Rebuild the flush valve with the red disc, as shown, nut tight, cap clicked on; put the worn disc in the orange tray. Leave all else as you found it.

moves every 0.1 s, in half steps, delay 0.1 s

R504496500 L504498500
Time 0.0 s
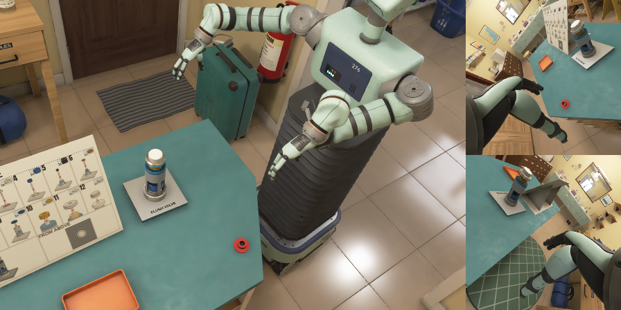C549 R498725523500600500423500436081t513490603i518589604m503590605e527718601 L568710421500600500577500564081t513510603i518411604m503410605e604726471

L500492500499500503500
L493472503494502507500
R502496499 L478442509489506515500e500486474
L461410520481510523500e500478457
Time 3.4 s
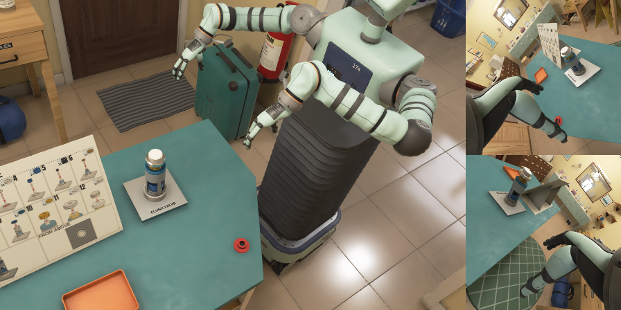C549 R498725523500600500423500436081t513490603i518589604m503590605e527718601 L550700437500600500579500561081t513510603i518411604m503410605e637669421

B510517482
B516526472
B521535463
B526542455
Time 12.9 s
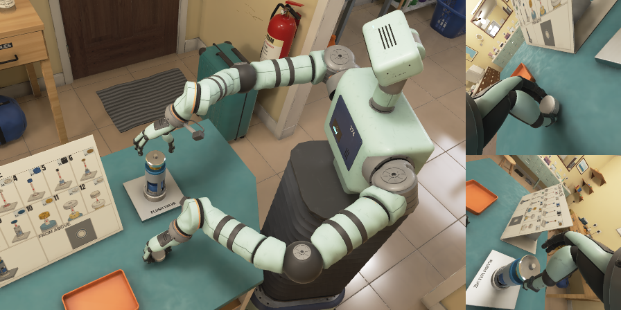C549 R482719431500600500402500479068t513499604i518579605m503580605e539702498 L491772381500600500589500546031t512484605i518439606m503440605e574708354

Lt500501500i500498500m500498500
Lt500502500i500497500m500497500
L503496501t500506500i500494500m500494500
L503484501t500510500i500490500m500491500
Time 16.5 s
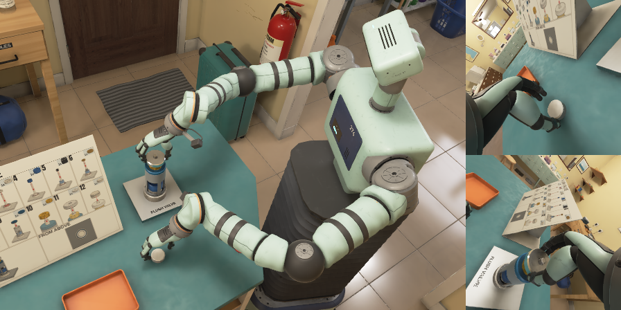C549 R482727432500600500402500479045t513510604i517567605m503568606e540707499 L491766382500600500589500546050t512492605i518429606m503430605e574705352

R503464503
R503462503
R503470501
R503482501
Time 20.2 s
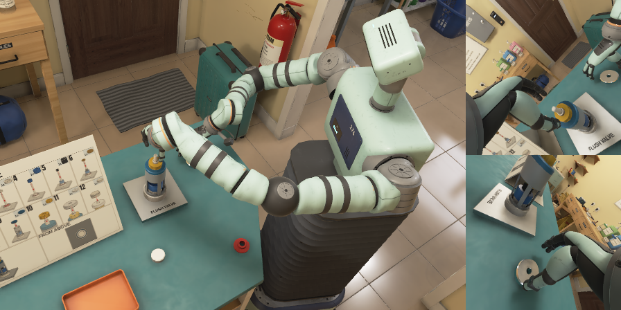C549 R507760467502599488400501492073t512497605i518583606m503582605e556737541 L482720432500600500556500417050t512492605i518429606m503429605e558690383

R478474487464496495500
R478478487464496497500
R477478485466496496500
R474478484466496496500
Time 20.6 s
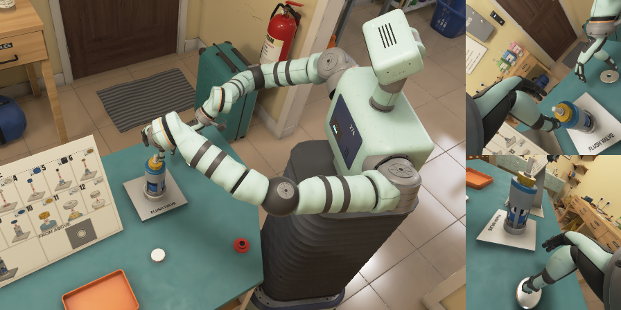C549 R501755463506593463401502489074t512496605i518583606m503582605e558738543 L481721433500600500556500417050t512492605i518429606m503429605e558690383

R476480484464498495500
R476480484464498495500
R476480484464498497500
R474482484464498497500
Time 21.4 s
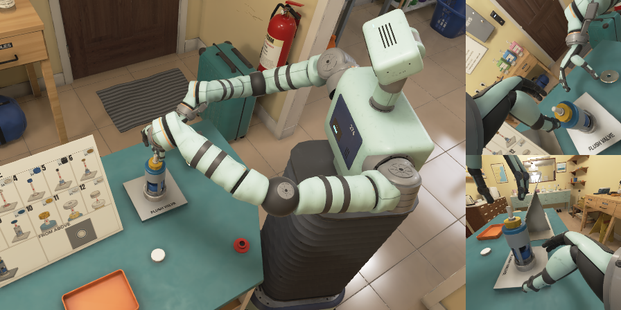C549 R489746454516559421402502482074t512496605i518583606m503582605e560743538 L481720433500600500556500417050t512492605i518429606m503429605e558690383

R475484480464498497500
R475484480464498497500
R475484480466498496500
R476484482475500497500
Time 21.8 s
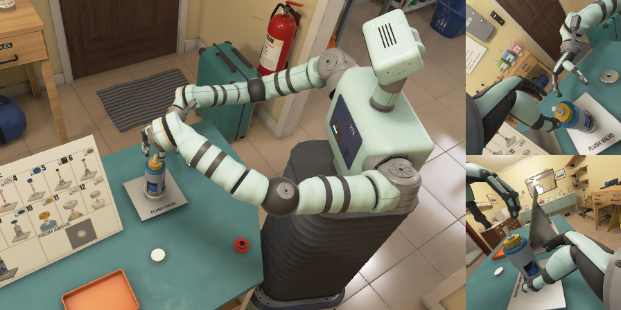C549 R483743450520535409402500479074t512496605i518583606m503582605e559745530 L481720433500600500556500417050t512492605i518429606m503429605e558690383

R480486482486500497500
R489490489
R499494496498500501500
hold
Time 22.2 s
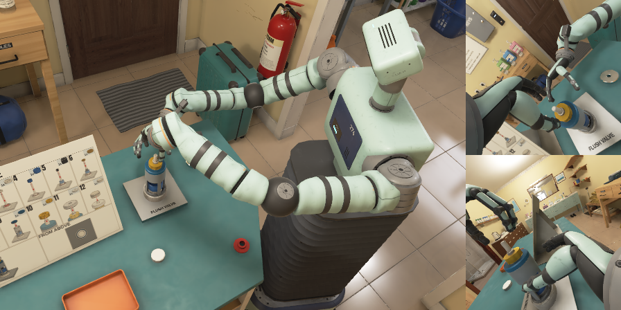C549 R478741447521526406402500478074t512496605i518583606m503582605e557744526 L481721432500600500556500417050t512492605i518429606m503429605e558690383

hold
hold
hold
R503496497 L506498498
L505498496
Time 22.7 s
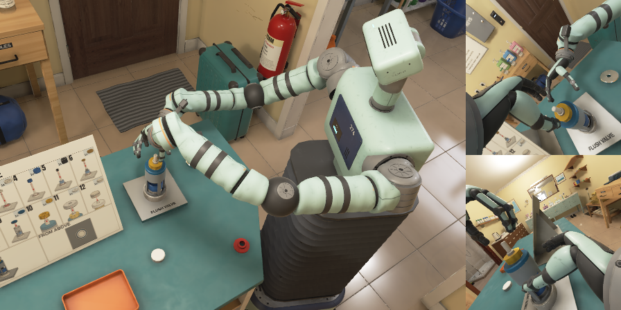C549 R479741447521526406402500478074t512496605i518583606m503582605e557744526 L482721432500600500556500417050t512492605i518429606m503429605e558690382

hold
hold
R502498499 L504496500
hold
R503498492
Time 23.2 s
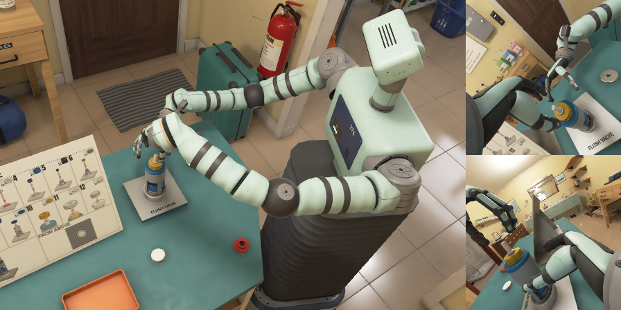C549 R478741446521526406402500478074t512496605i518583606m503582605e557744525 L482721432500600500556500417050t512492605i518429606m503429605e558690382

R507502480
R511506463
R514510449
R514510449t500505500i500496500m500495500
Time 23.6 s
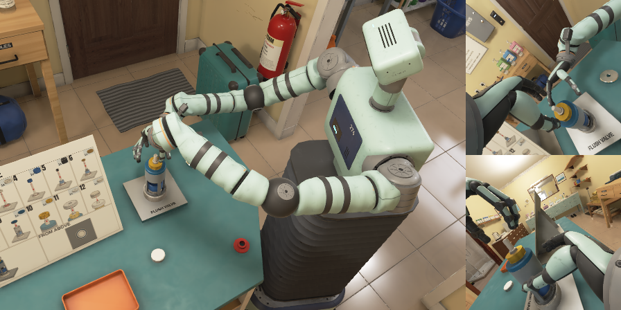C549 R480742440521526406402500478074t512496605i518583606m503582605e557745521 L482721432500600500557500417050t512492605i518429606m503429605e558690382

R513506458t500510500i500490500m500489500
R509502473t500511500i500490500m500488500 L504504500
Rt500509500i500491500m500495500 L504514500
Rt500497500i500497500m500496500 L503528501
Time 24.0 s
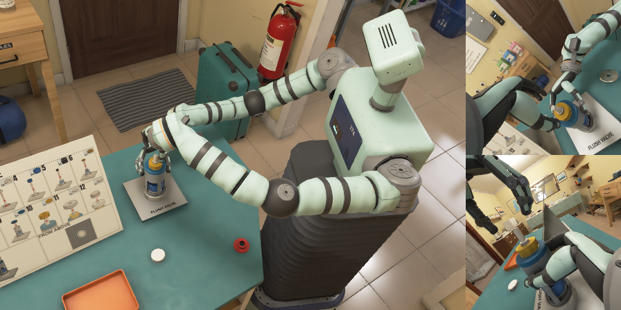C549 R482744433521526406402500478056t512504605i518574606m503573605e557745517 L482722432500600500556500417050t512492605i518429606m503429605e559691382

Ri500497500m500501500 L503544501
Rt500505500i500499500m500498500 L504546500t500496500i500505500m500506500
Rt501513499i500495499m500496499 L504534500t500490500i500510500m500511500
R504496500t501519499i500492499m500494499 L504520500t500489500i500511500m500512500
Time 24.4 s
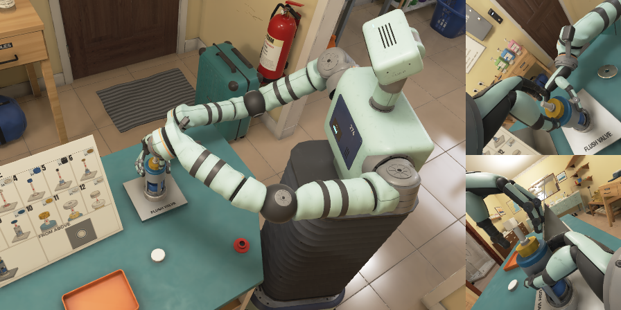C549 R481744433521526406402500478056t512504605i518572606m503573605e557745517 L482731432500600500557500417046t512491605i518431606m503432605e559696381

Ri500491499m500494499 Lt500491500i500505500m500505500
Rt501517498i500489499m500492499 Lt500496500m500503500
Lt501497499i500504499m500502499
Lt501491498i499509499m500504499
Rt501517499 Lt502485496i499512497m500506498
Lt501484496i499512497
Lt503474492i499518495m501509497
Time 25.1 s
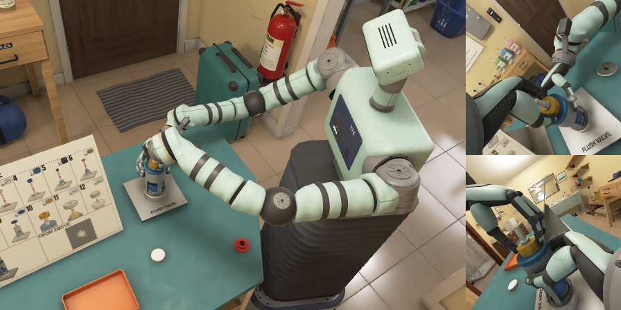C549 R481744432521526406402500479053t513506605i518571605m503571605e558745517 L482733432500600500556500417030t512483604i518439605m503441605e559697381

Lt503470490i499520494m501510497
L503498501500488500500t503471490
L503498501500464500500t503470489i499522493m500511496e504488479
L502496499500442500500t503468488i499522493m500512496
L502496499500426500500t504464485i499525491m500513495
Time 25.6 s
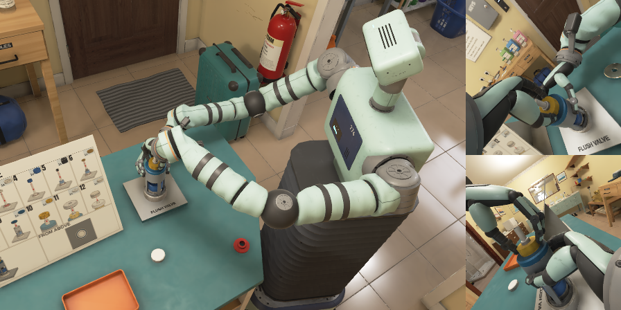C549 R482744433521526406402500479053t513506605i518571605m503571605e557746517 L482733433500600500575500434029t512482604i518440605m503441605e560694377

L502498499501420502500t505461482i499527490m501515495
L502498499501422502500t505459480i499528489m501515494
L502496499502432499500
L502496499502448499500
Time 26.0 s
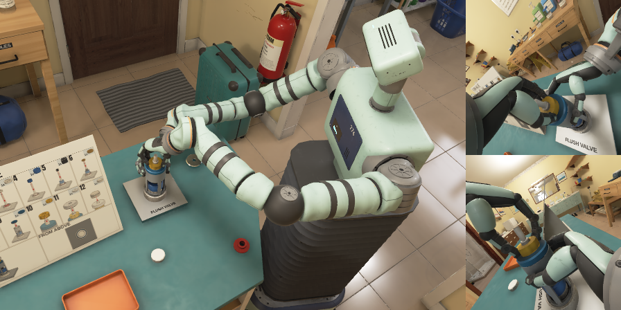C549 R482744433521526406402500478053t512506605i518571605m503571605e557746517 L482733433500600500599500485028t512482604i519441605m503441605e560687378

L502496499500466500500t502478493i498514496m501508497
L502494499t501500500i499499500m500501500
L504492499t501501500i499498500m500499500
Lt501501500i499498500m499498500
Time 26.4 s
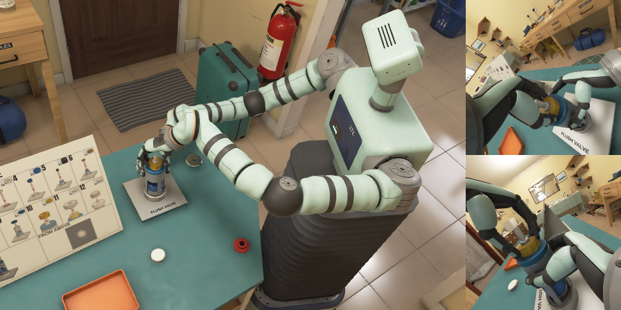C549 R481744433521526406402500478053t513506605i518571605m503571605e557746517 L482733433500600500600500500032t512484605i519439605m503440605e559686380

L504494499t501501500i499498500m500498500
Lt501501500i499498500m500497500
Lt501507500i499491500m500492500
Lt500510500i499486500m500490500
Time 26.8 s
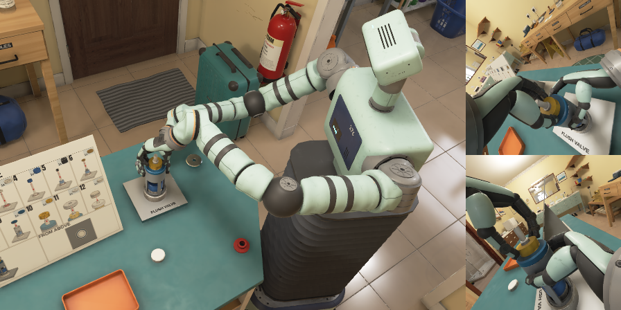C549 R481744433521526406402500479053t513506605i518571605m503571605e557746517 L482732433500600500600500500038t513486605i518435605m503436605e559685380

L497498499t500508500i500491500
L487500499t500504500i500498500
L480500510
L481498527t500499500
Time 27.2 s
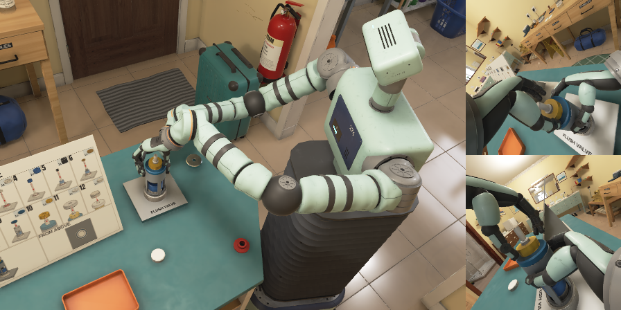C549 R481744433521526406402500479053t513506605i518571605m503571605e557746517 L479733433501600500600499500055t512495605i517427606m503429605e558686383

L475496529
L462496517t501495500m501500500
L461496494t500492500
L468498469t498491500
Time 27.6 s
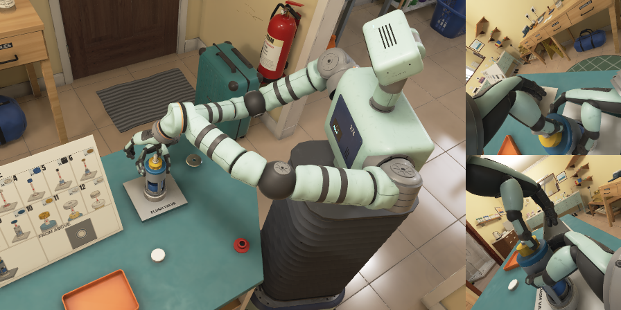C549 R482744433521526406402500478053t513506605i518571605m503571605e557746517 L471733437501600500600499500057t517498604i517428606m504429605e557688395

L487498456t495491500
L510498451t491495500
L531498460t491501500
L548498479t493506500
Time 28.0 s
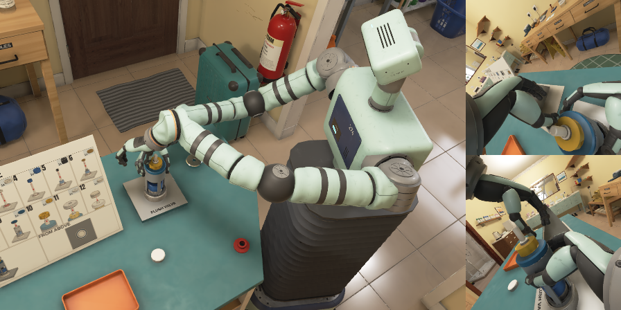C549 R481744433521526406402500479053t513506605i518570605m503571605e557746517 L471733428500600500600500501042t512483604i517428606m504429605e557688387

L549498504t496509500
L540498529500500500500t500511500e503490492
L519496542t502509500
L495496547t505506501
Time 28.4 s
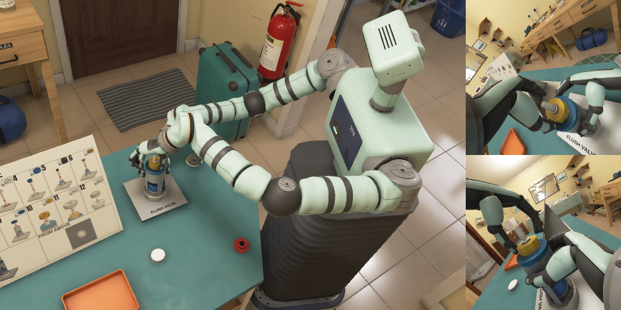C549 R482744432521526406402500478053t513506605i518570605m503571605e557745517 L479733432499600500600501500053t505494604i517428606m504429605e558686383

L475498536t507502501
L462496517t508497501
L459498495t506493501
L467498470t502490501
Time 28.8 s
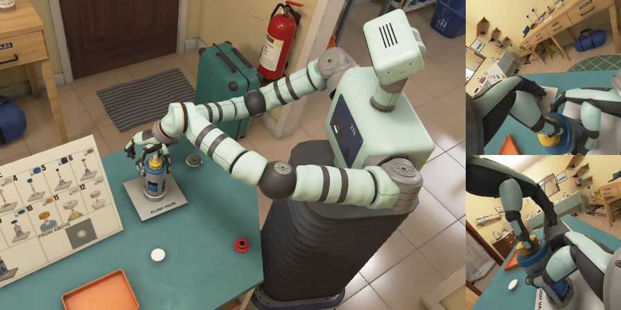C549 R482744433521526406402500478053t513506605i518571605m503571605e557745517 L471733437501600500600499500060t517501604i517428606m504429605e557688395

L487498456t498489500
Rt500517499m501492499 L510498449t494491500
L531498458
L547500477t489507501
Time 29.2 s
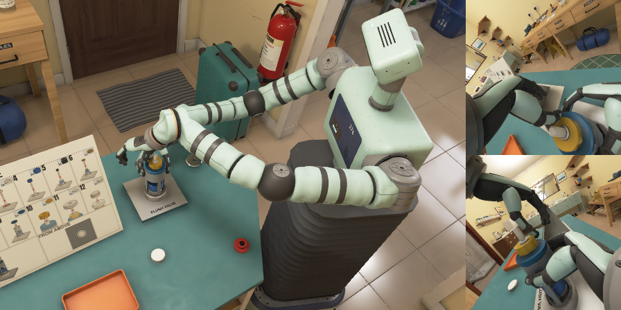C549 R481744433521526406402500479053t513505605i518570605m504571605e557745517 L471732429500600500600500501038t520479603i517428606m504429605e557688387

L550502502t489514501
L542500531t493518501
L534498536t498516500
L529496523t503511500
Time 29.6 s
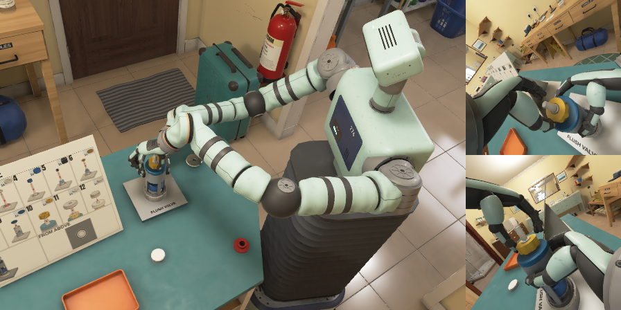C549 R482744432521526406402500478053t512505605i518570605m504571605e558745517 L480733432499600500600501500052t506493604i517428606m504429605e559687381

L520496507t505505500e503490492
L510496498t505498501
Lt504495501
L504496499
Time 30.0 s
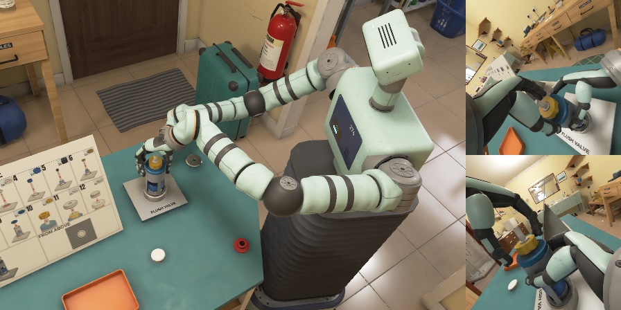C549 R481744433521526406402500478053t512505605i518570605m504571605e557745517 L482733432500600500600500500055t512496605i517428606m504429605e559685380

Lt501497500
L498496501
L488498498
L482500509
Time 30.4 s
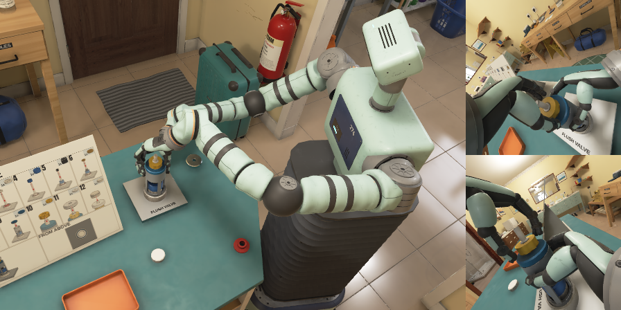C549 R481744433521526406402500479053t512505605i518570605m504571605e557745517 L480732432500600500600500500052t512493605i517428606m504429605e559686381

L479498528
L472496528
L461496516t502495500
L459498495t501492500
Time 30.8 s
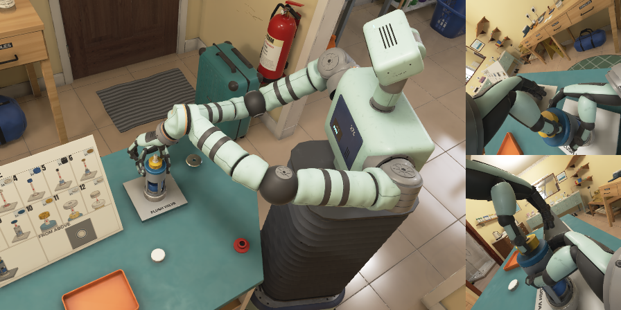C549 R482744433521526406402500479053t512505605i518570605m504571605e557745517 L474733437501600500600499500059t515500604i517428606m504429605e557688392

L469498471t498490500
L489498455t496491500
L510498449t492495500
Rt501518499i499490500 L531498458t490501500
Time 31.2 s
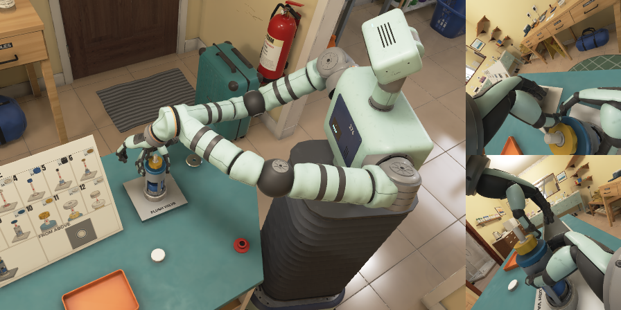C549 R481744433521526406402500478053t512505605i518570605m504571605e557745517 L469732431500600500600500501042t518483604i517428606m504429605e557688391

L548500479t491508501
L549500504t495511501
L540498529t499513501
L519496542t502510500
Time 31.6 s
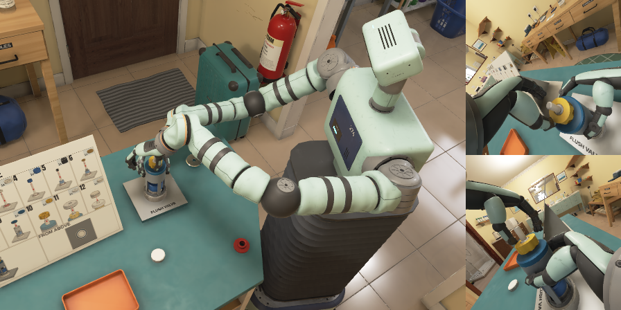C549 R482744432521526406402500478052t513505605i518570606m504571605e557745517 L478733430499600500600501500050t506491604i517428606m504429605e559687381

L497496546t504507500
L475498536t507503500
L462498517t508498500
L461496494t506492500
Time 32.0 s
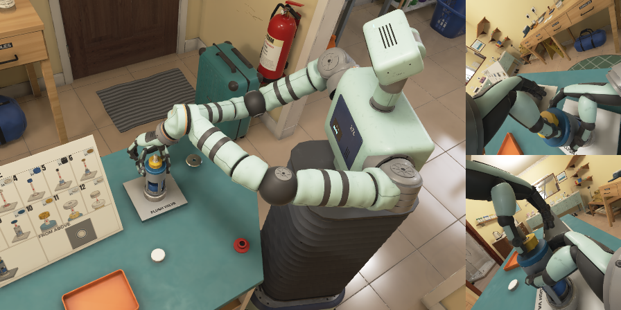C549 R482744433521526406402500478053t513505605i518570606m504571605e557745517 L474733437500600500600500500062t513503604i517428606m504429605e557688392

L468498469t502490500
L487498456t497491500
L510498449t493495500
L531498458t491501500e506494439
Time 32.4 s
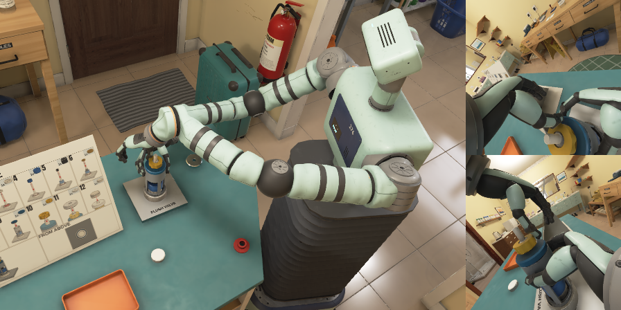C549 R481744433521525406402500478053t513505605i518570606m504571605e557745517 L469732431500600500600500501043t520484604i517428606m504429605e557689391

L549500478t490508501e512490437
L552500505t494512501
L540498529t498511500
L529498534t501508500
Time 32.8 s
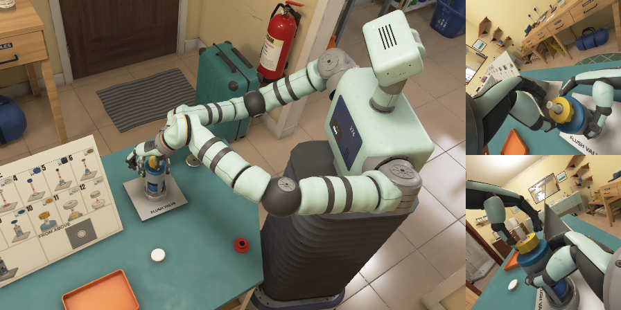C549 R482744432521526406402500478052t513505605i518570606m504571605e558745517 L478733430499600500600501500052t508493604i517428606m504429605e559687382

L526496518t502505500
L520496503t503500501
L512496497t503497501
hold
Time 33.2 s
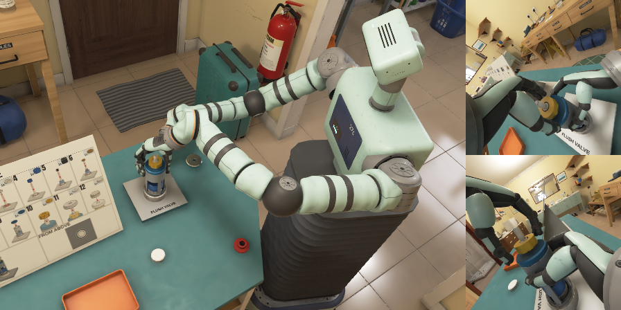C549 R481744433521526406402500478052t513505605i518570606m504571605e557745517 L482732433500600500600500500055t511496605i517428606m504429605e559686380

hold
Lt501499500
hold
hold
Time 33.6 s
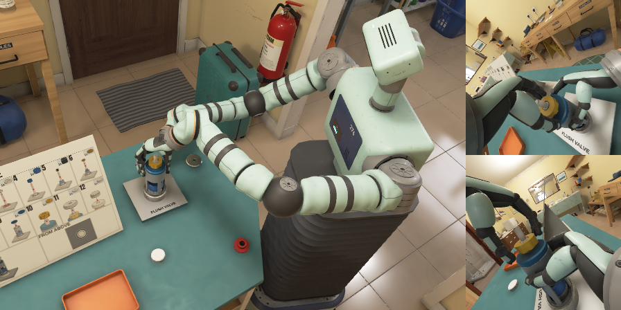C549 R481744433521526406402500479052t513505605i518570606m504571605e557745517 L482732433500600500600500500052t513493605i517428606m504429605e559686380

hold
L504494500t500497500i500504500m500506500
L503492503t500491500i500510500m500511500
L503492501t500490500i500511500m500512500
Lt500490500i500507500m500505500
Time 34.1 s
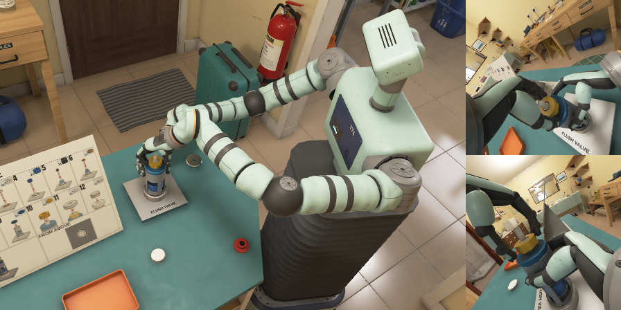C549 R481744433521526406402500478052t513505605i518570606m504571605e557745517 L482732433500600500600500500038t513487605i517436606m504437605e559685380

Lt500496500i500505500m500504500
Lt500499499i500503499m500501499
Lt501493498i500507498m500504498
Lt501486496i500510497m500505498
